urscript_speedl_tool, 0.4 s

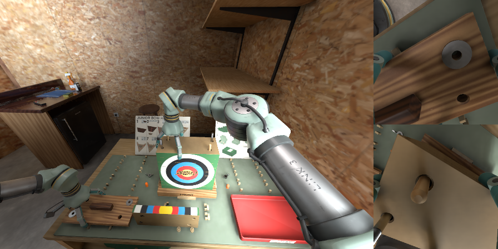R -61 409 457, 0 100 0, 100 0 -4, 133, tips 0 -78 146, 66 32 148, -64 32 148. L -476 660 297, -1 100 0, -100 -1 4, 135, tips 0 80 146, 64 -35 148, -65 -36 147. Base. Camera 714, 0 53 85, 100 0 0

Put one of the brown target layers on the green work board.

speedl(in_tool([-0.001, -0.005, -0.122, 0.00, 0.00, 0.00]), a=5) # right
rq_move(49) # right
set_thumb([0.000, 0.000, 0.000]) # right
set_index([-0.006, 0.002, 0.000]) # right
set_middle([0.005, 0.005, 0.001]) # right
speedl(in_tool([0.000, -0.001, 0.039, -0.02, 0.01, 0.00]), a=5) # left
rq_move(6) # left
set_thumb([0.000, 0.022, -0.006]) # left
set_index([0.133, -0.030, 0.005]) # left
set_middle([-0.139, -0.033, 0.003]) # left
set_base([0.000, 0.000, 0.000])
